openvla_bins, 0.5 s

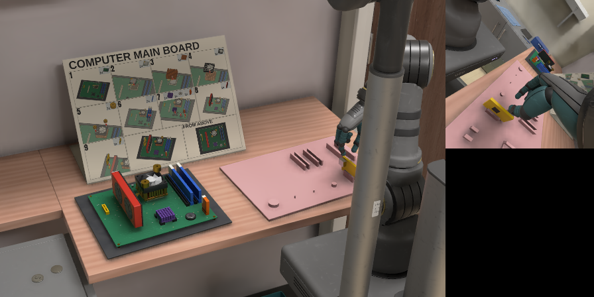R 297 4 1666, -2 85 52, -89 22 -40, 8, tips 13 24 104, 13 54 105, 5 37 62. Base. Camera 1831, 1 -85 -52

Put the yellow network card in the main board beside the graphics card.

131 132 132 128 127 129 28 128 128 128 128 128 128 128 128 128 128 128 128
